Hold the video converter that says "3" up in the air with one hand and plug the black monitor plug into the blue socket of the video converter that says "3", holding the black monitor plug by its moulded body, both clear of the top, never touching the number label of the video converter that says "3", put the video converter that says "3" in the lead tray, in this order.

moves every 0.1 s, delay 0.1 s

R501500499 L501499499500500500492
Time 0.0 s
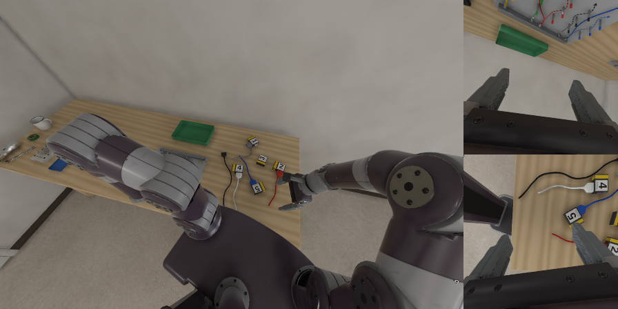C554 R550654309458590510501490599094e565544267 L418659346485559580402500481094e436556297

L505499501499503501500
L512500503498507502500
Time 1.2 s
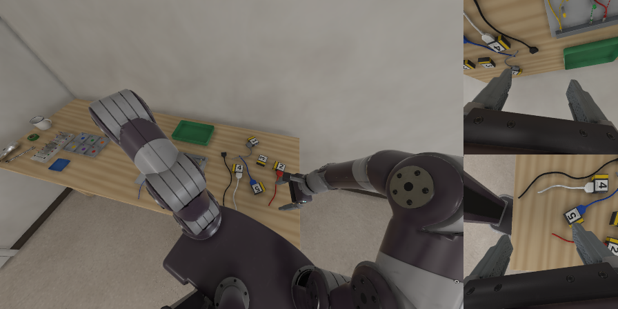C554 R550654309459590510501490599094e565544267 L455665357529578556429478566086e450553312

L536510509498531512500
L536510508498530512500
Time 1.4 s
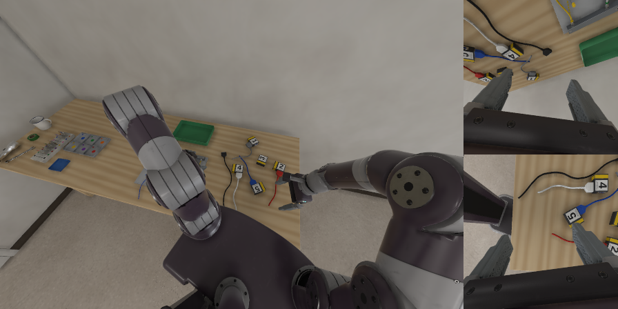C554 R550654309459590510501490599094e565544267 L463667359533581548447474581086e454553317

L535511508499530512500
L535511508500530512500
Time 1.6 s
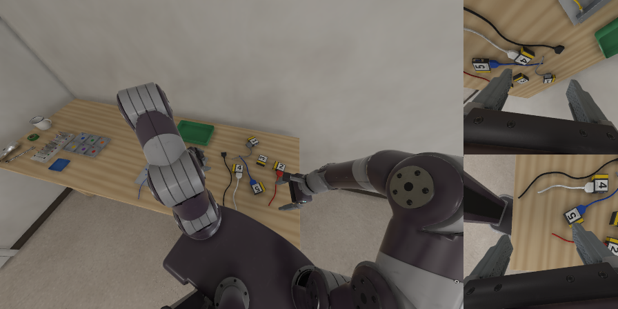C554 R550654309459591510501490599094e565544267 L470670361535585539468471590086e458554321

L534512509502530513500
L534512509503530513500
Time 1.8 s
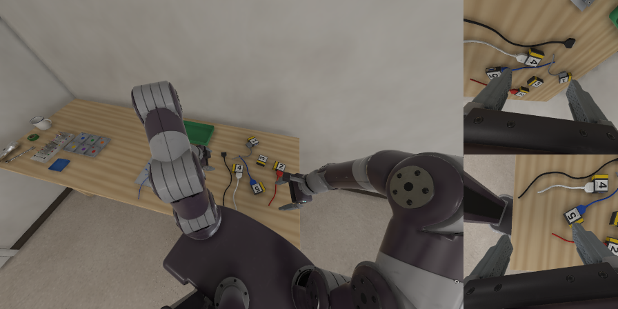C554 R550654309459591510501490600094e565544267 L477673363535588532491469595086e463555325

L534513509503530513500
L534513510504530513500
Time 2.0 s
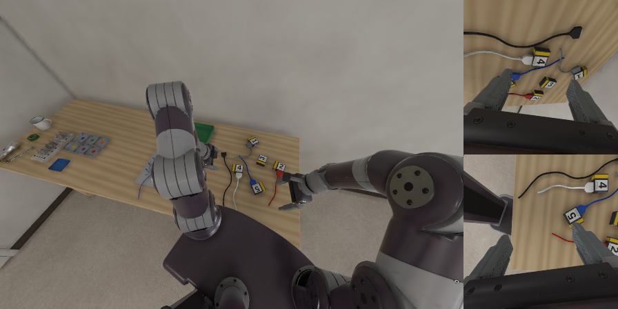C554 R550654309459591510501490600094e565544267 L484676366532591526515468593086e469557328

L533514510505529512500
L533514510506528512500
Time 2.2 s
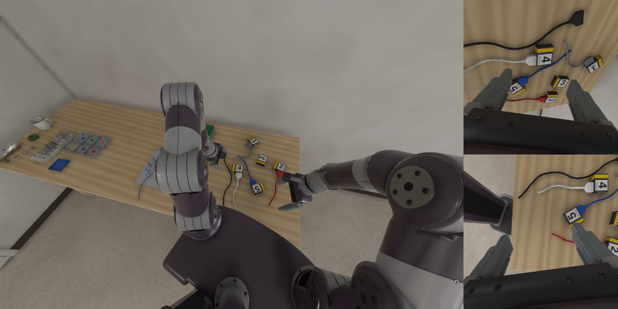C554 R549654309459590510501490600094e565544267 L491679368529593522537467587086e475560331

L534515511507528512500
L535516512508528512500
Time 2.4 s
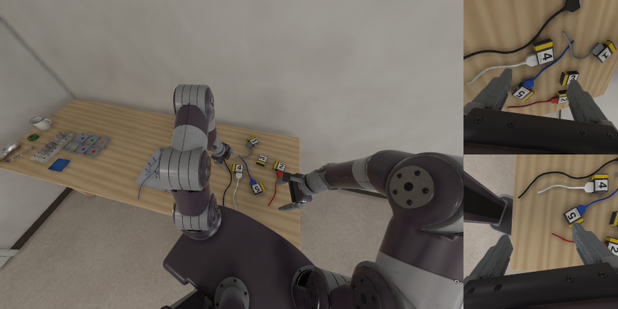C554 R550654309459591510501490600094e565544267 L497682370525595521557468576086e481563333

L535516512509527512500
L536517513510527511500
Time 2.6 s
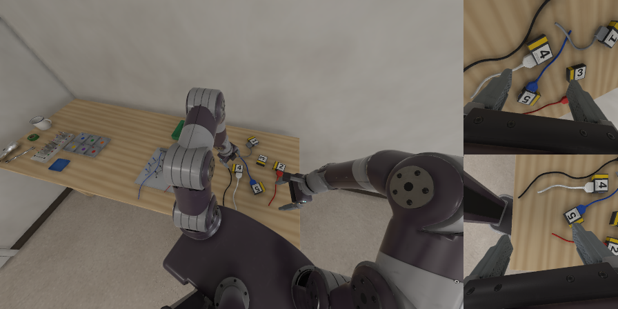C554 R549654309459590510501490600094e565544267 L505686373521595522574470561086e488567334

L536518513511526511500
L536519514512526510500
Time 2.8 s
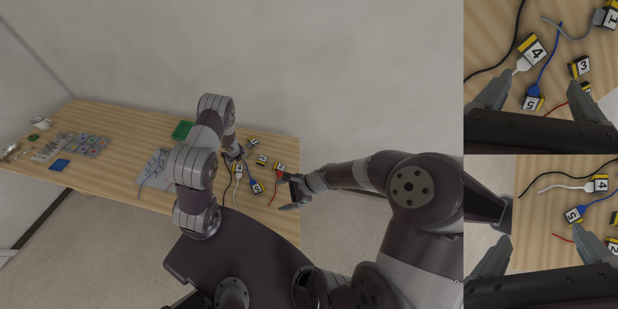C554 R549654309459590510501490600094e565544267 L512690376518595525586473543086e493572334

L537519515513525509500
L538520515514524509500
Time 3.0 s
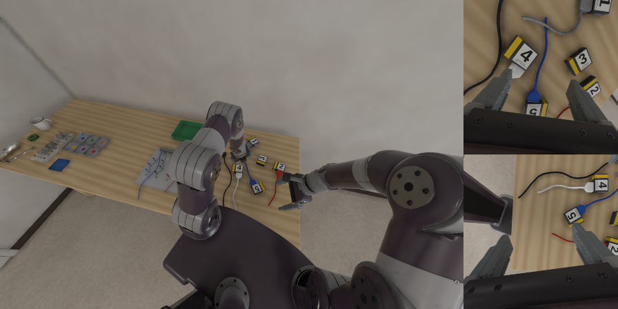C554 R549654309458590510501490600094e565544267 L520695380516594530594476524086e498578333

L538521515515523508500
L538523515515523507500
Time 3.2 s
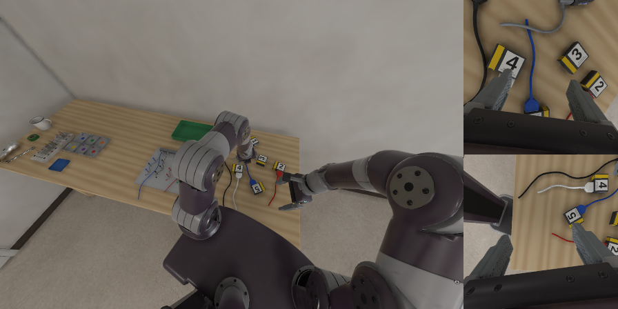C554 R549654309458590510501490600094e565544267 L527699383515592536598481506086e502586330

L538524516516522506500
L538525515517521506500
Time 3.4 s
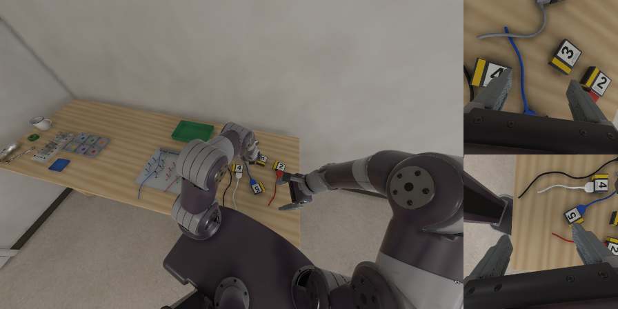C554 R549654309458590510501490599094e565544267 L535705387517589543598487488086e505596328

L535524514517519504500
L532523512516517503500
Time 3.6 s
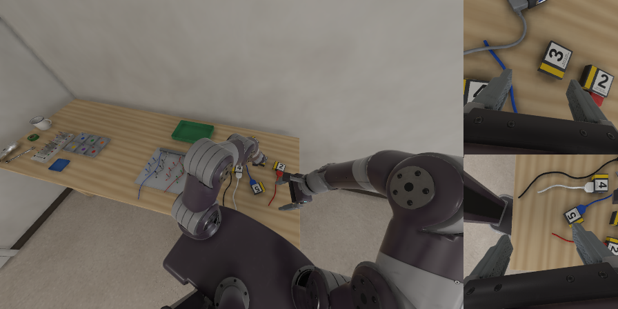C554 R549654309458590510501490599094e565544267 L543710390520584551596493473086e507607325

Re500500502 L525518509514514501500e500544488
Re501500503 L517514506511510500500e499534492
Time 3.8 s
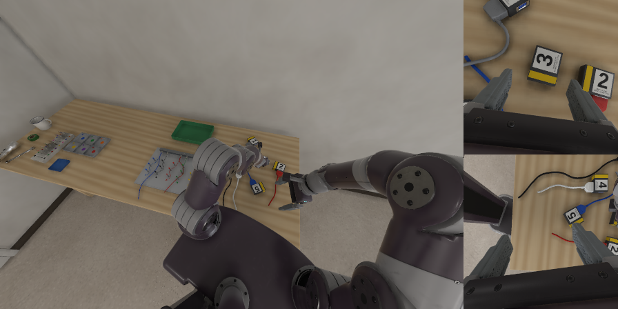C554 R549654309458590510501490599094e565544267 L548715392524579556593498463086e508616323

L510507503507506499500
L504503501
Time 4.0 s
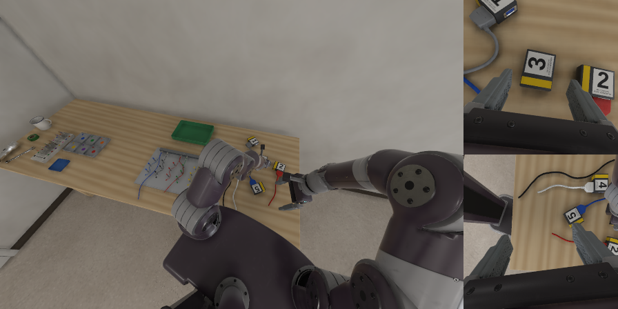C554 R549654309458590510501490599094e565544267 L551717393527576559591500458086e508620322

hold
hold
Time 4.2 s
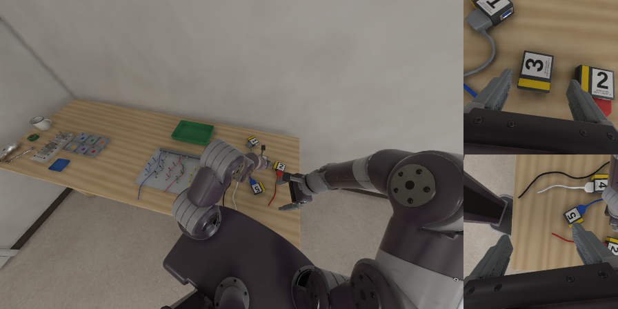C554 R549654309458590510501490599094e565544267 L551717393528576559591500458086e507621322

hold
hold
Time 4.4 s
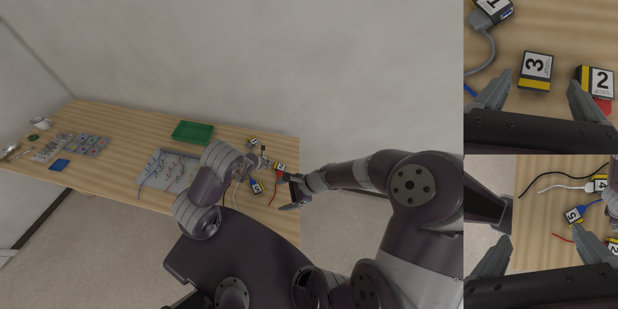C554 R549654309458590510501490600094e565544267 L551717393528576559591500458086e507621322

hold
L499498500
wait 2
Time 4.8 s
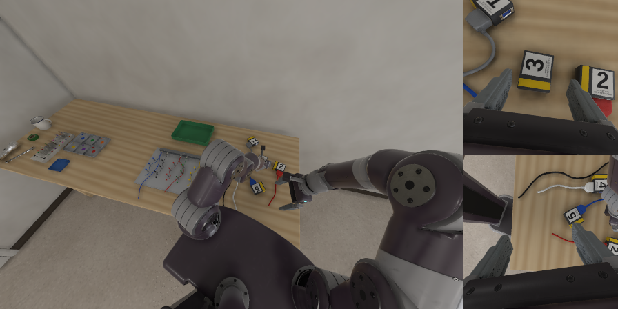C554 R549654309458590510501490600094e565544267 L551717393528576559591500458086e507621322

L499500499
L497507499
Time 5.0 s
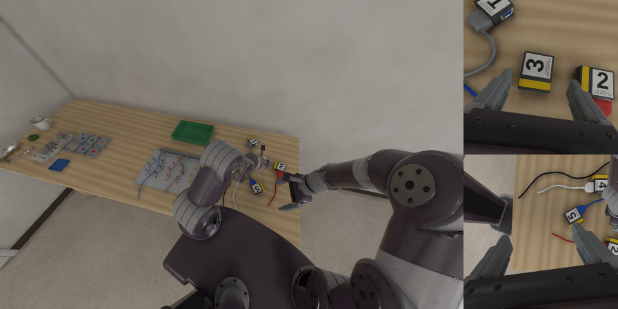C554 R549654309458590510501490600094e565544267 L551717393528576559591500458086e507621322

L494514500e500511504
L495519502500499500500
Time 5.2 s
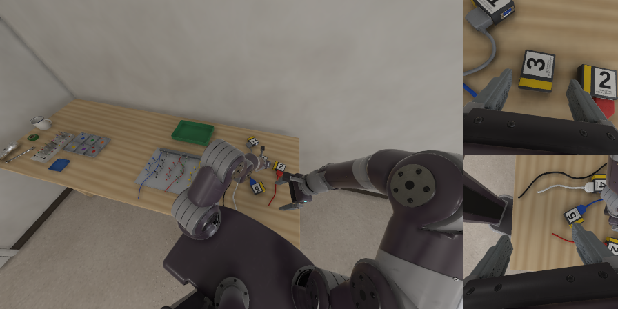C554 R549654309458590510501490599094e565544267 L550720393528576559591500458086e507624322

L498519503
L501515503
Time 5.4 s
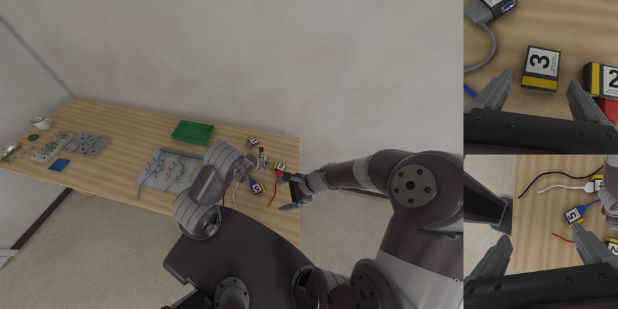C554 R549653309458590510501490599094e565543267 L550724394527576559591500459086e508627324

L501510502500500500460e503508504
L500505500500500500460e503504504
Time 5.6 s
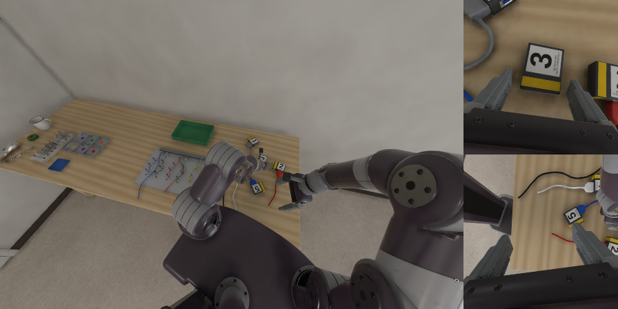C554 R549653309458590510501490600094e565543267 L550727395527576559591500459072e508629324

L500502499500500500460e502501502
L500500498500500500490e501501501
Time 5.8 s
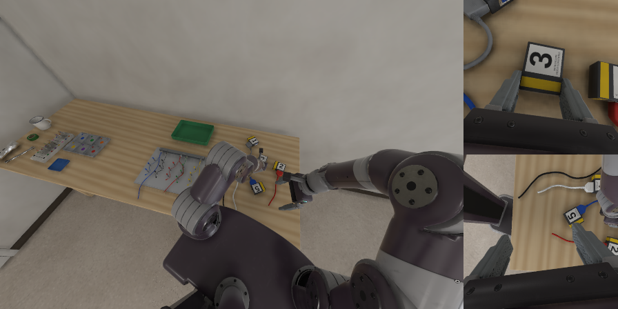C554 R549653309458590510501490599094e565543267 L550727395527576560591500459060e508629325

L500500498500500500490e501501501
L500501499500500500490e500501500
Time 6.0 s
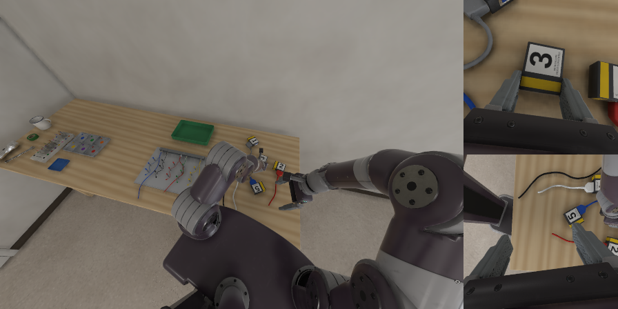C554 R549653309458590510501490600094e565543267 L550727395527576560591500459060e509629325

Le500501501
hold
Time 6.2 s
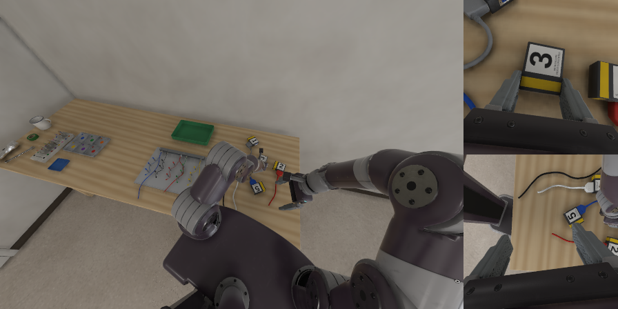C554 R549653309458590510501490600094e565543267 L550726395527576560591500459060e509629325

hold
hold
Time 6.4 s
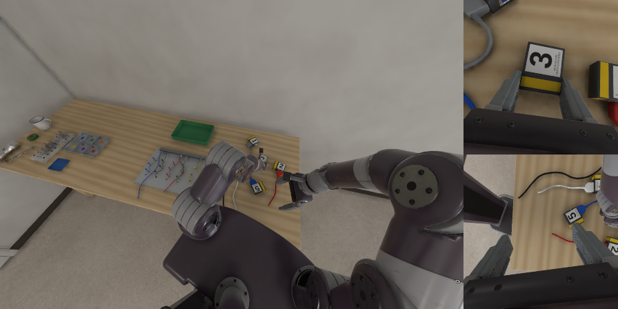C554 R549653309458590510501490599094e565543267 L550726395527576560591500459060e509629326

L499493499500501500500
L499484499499502501500
L500469499498502502500
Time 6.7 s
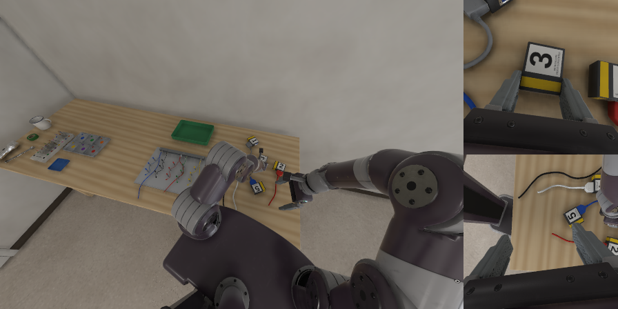C554 R549653309458590509501490600094e565543267 L550725395527576559591500458060e508626325

L499460498497504503500
L499462498495508505500
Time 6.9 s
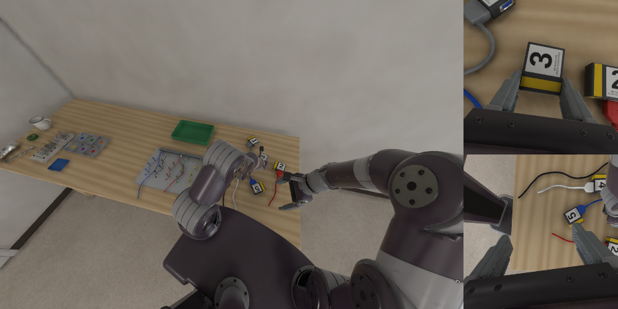C554 R549653309458590509501490600094e565543266 L550718394527577557590501456060e508617325

L498471498494512507500
L499475498493515508500
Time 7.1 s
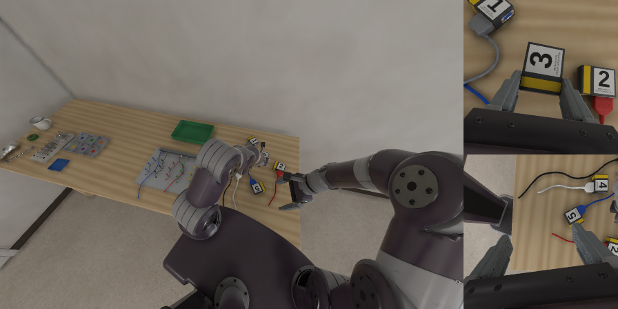C554 R549653309458590510501490600094e565543267 L550711394528581552587503450060e509609329

L499475498494516507500
L498474498494517506500
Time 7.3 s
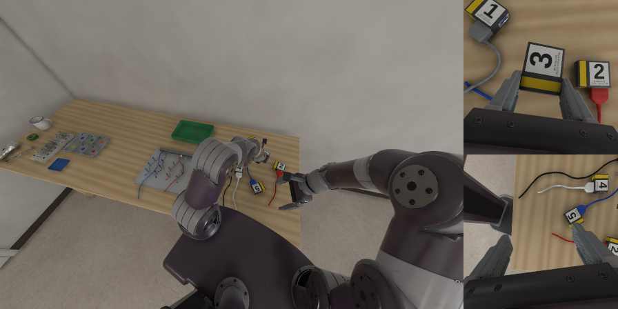C554 R549653309458590510501490600094e565543267 L550707394529585545580505441060e509602332

L498474497495517505500
Re500500501 L498474496495517504500e492481505
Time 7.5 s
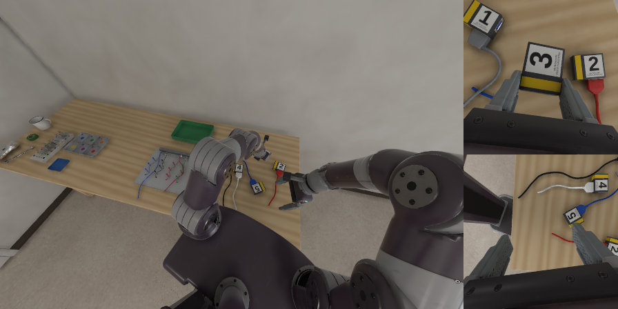C554 R549653309458590509501490600094e565543266 L549702393530588538572505431060e508596334

L497475496495518503500e490485503
L497474497496518502500e489487503
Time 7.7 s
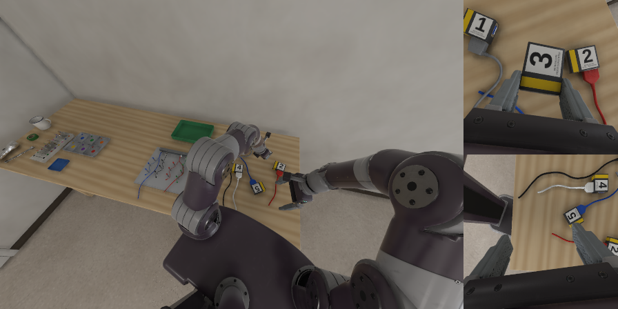C554 R549653309458590510501490600094e565543267 L549697392532590531563504423060e506593334

L497474498497518501500e490488503
L497475498497518500500e490490502
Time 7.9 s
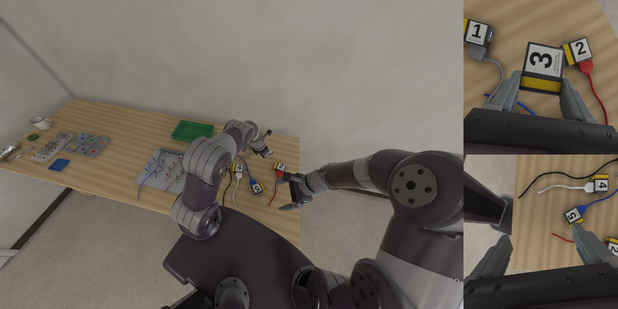C554 R549653309458590510501490600094e565543267 L548692392534591524552503415060e504590334

L497474498497519499500e490492503
L496474497497519498500
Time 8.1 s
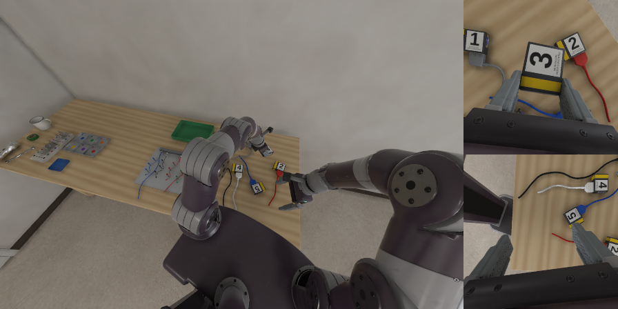C554 R549653309458590510501490600094e565543267 L547688391537591517541501409060e502588334

L496474497498519498500
L496474497499518497500
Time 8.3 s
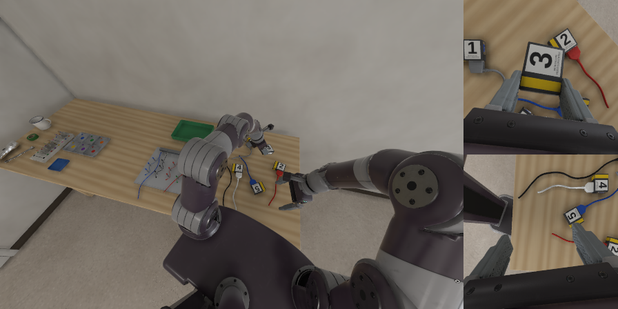C554 R549653309458590510501490600094e565543267 L546682391540591510528498404060e500586335

L495475496499518496500
L494475496499518496500
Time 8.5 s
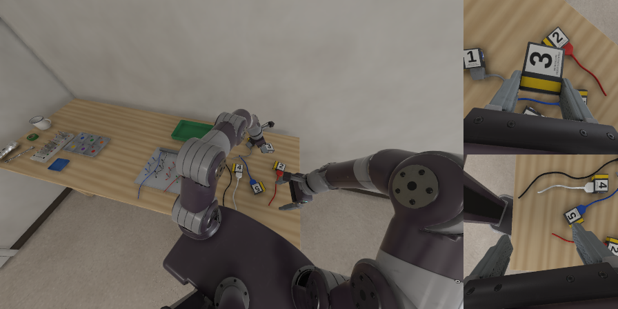C554 R549653309458590510501490600094e565543267 L546677390543590504516497401060e498585335

L494475497499519495500
L493476496499518494500
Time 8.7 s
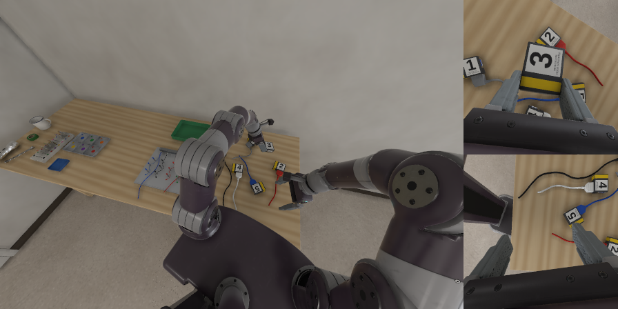C554 R549653309458590510501490600094e565543267 L544673390545589498503496400060e497584336

L492477495500518494500
L491477495500518493500
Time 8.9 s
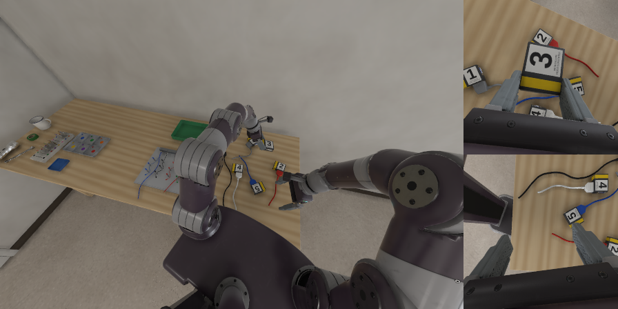C554 R549653309458590510501490600094e565543266 L543668389548587491490496401060e495583337

L490478494499518493500
L488479491499517492500
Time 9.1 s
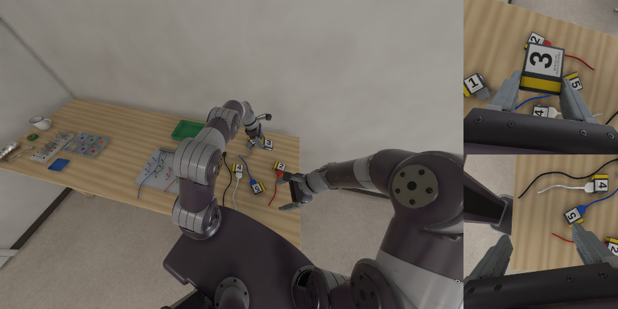C554 R549653309458590510501490600094e565543267 L541664388551585485477497403060e493582339

L489482488498517492500
L493487484497517492500
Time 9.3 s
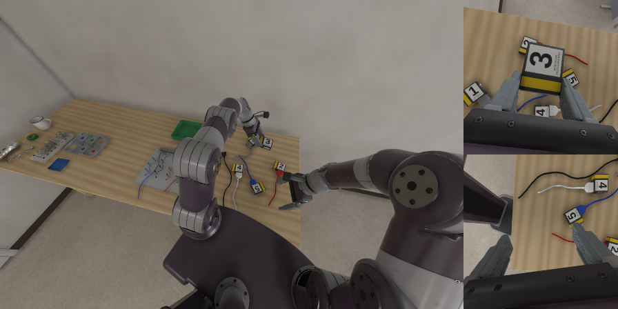C554 R549653309458590510501490600094e565543266 L538660386553582478465498406060e491582339

L498492481496517492500
L504495480497517492500
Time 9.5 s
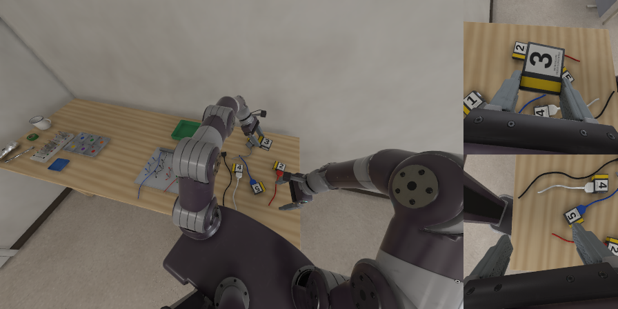C554 R549653309458590510501490600094e565543267 L537658383554578470454498411060e491583340

L508497482498516492500
L510497484498513494500
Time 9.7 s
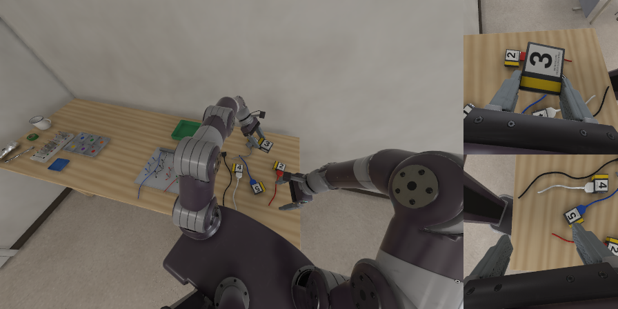C554 R549653309458590510501490600094e565543266 L538658379554575462443499418060e492585341

L509498487498508497500
L506498491
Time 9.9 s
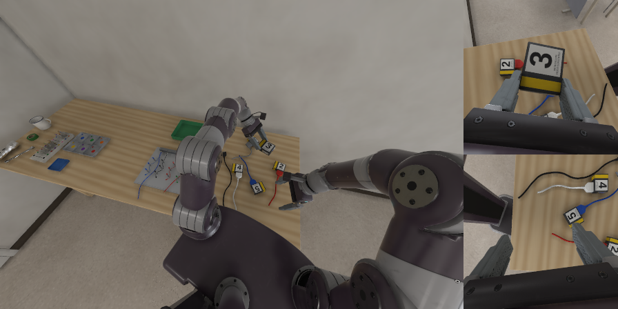C554 R549653309458590510501490600094e565543266 L540657376553572456437500423060e493586342

L503498496500501499500
hold
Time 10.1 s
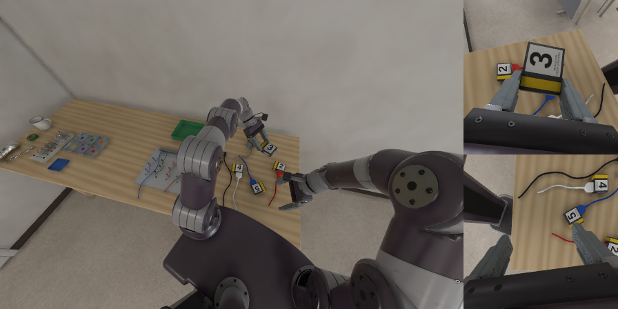C554 R549653309458590510501490600094e565543266 L541657375553572455435500424060e493586341

L499499499
hold
